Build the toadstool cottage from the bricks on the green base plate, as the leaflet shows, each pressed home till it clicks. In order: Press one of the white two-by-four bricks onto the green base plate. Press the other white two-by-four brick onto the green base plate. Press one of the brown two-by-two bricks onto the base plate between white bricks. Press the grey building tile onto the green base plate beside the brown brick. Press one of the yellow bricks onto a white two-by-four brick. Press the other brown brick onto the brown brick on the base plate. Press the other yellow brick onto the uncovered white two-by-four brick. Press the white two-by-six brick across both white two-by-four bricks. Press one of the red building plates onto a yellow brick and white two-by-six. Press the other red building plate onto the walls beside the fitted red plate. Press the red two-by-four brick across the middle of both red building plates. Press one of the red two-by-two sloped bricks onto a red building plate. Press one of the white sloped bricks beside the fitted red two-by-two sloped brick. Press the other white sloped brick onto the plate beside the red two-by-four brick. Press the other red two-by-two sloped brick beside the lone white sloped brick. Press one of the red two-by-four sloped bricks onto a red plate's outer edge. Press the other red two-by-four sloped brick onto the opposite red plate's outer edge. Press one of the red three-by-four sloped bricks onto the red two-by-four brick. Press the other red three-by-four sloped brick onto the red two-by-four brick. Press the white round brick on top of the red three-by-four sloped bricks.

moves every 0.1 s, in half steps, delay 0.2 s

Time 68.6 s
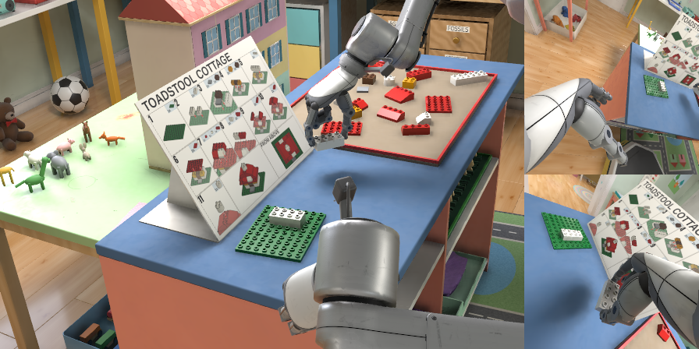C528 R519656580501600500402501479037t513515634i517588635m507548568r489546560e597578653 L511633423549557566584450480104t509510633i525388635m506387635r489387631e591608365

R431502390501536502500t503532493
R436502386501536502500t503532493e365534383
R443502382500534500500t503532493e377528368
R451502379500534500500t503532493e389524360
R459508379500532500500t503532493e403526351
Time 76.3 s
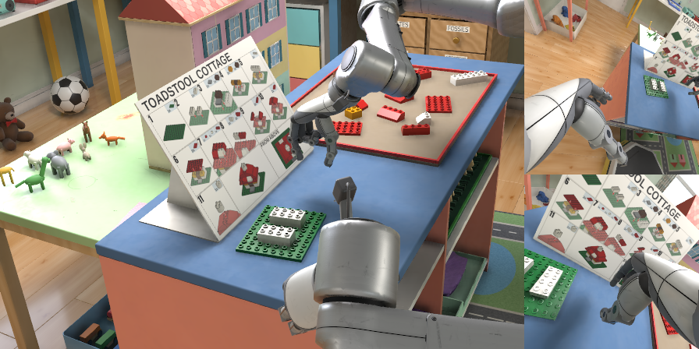C528 R512655560500600500419500559031t513517634i516582635m507547580r489543571e562590630 L511633423549557566584450480104t509510633i525388635m506387635r489387631e591608364

R550502635502522499500t500504500i500497500r500501500e596468560
R548504636502524499500t499498501i499505501m500500501r500500501e598466551
R545504635500524500500
R542502636500524500500i500503500
R538502637502524499500
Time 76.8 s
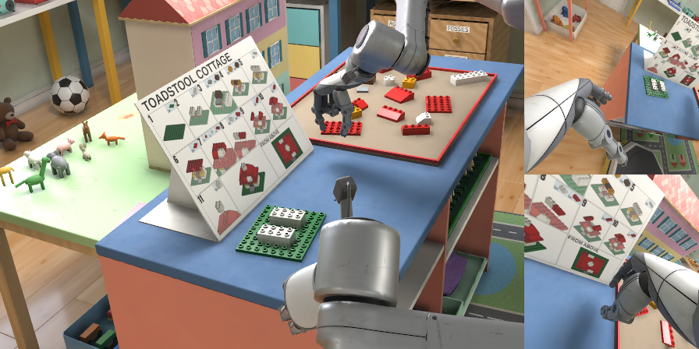C528 R525655594500600500432500574026t514521634i517579635m507547580r489544571e589582650 L512633423549557566584450480104t509510633i525388635m506387635r489387631e591608365

R534502638502524499500
R532502639500524500500
R528502638500524500500
R526502639500522500500
R521502638501522502500
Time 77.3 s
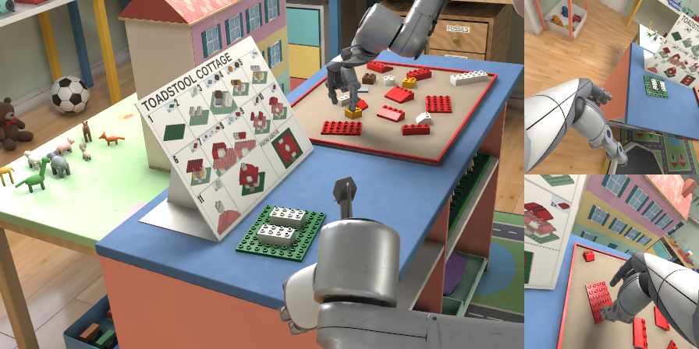C528 R534655629500600499449500586029t513519634i517581635m507547580r489543572e616571656 L512633423549557566584450480104t509510633i525388635m506387635r489387631e591608365

R520502639503522501500
R516502640502522499500
R514502641500522500500
R511502640501520502500
R509504640503518501500
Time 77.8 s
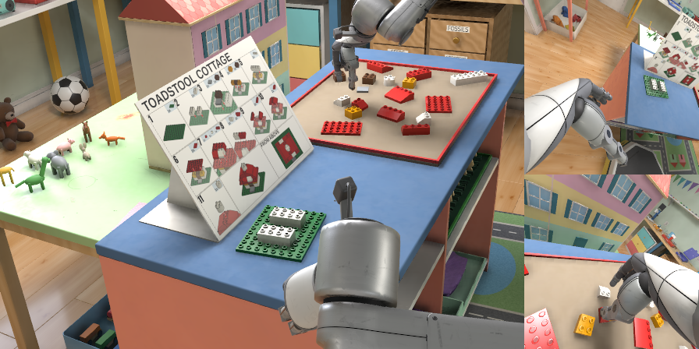C528 R539655665500600499468501595029t513519634i517581635m507547580r489543572e628565656 L512633423549557566584450480104t509510633i525388635m506387635r489387631e591608365

R507506639503518501500
R506510629503516501500
R504514613503514501500
R503518590502512499500
R501522565502508499500
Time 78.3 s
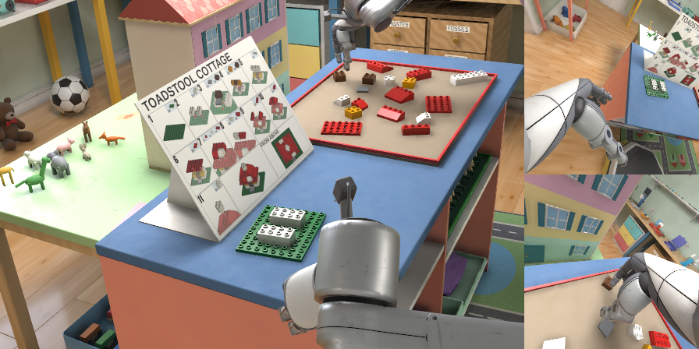C528 R541655701500600499484501599029t513519634i517582635m507547580r489543572e626566656 L512633423549557566584450480104t509510633i525388635m506387635r489387631e591608365

R501524540
R502524518
R501520504
R500512500501502502500
R500508500
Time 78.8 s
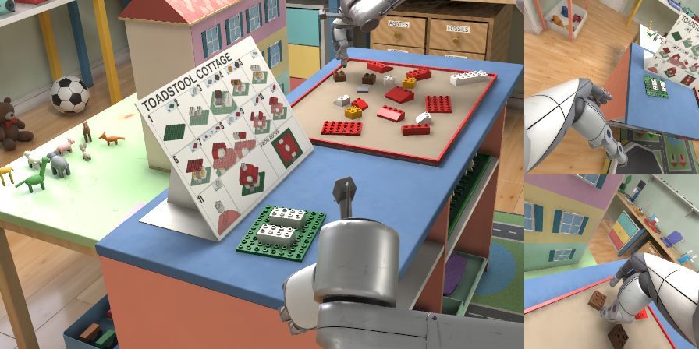C528 R542659716500600500489500599029t513519634i517582635m507547580r489543572e620572657 L512633423549557566584450480104t509510633i525388635m506387635r489387631e591608365

R501506502500500500500
R501504502
hold
hold
hold
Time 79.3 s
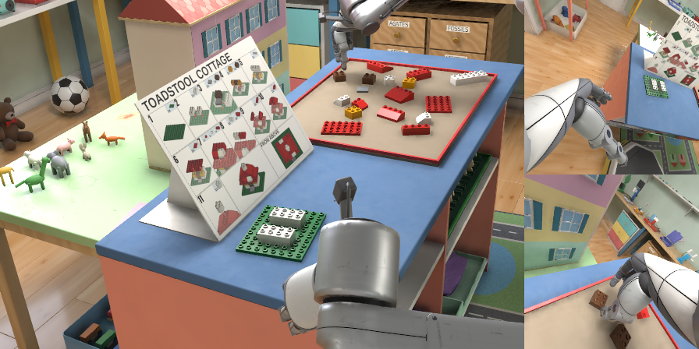C528 R542661716500600500490500600029t513519634i517582635m507547580r489543572e620572657 L512633423549557566584450480104t509510633i525388635m506387635r489387631e591608365

hold
R500506500
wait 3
R499518503
R497532503t501503500i500498500
R497540503t501507500i500495500
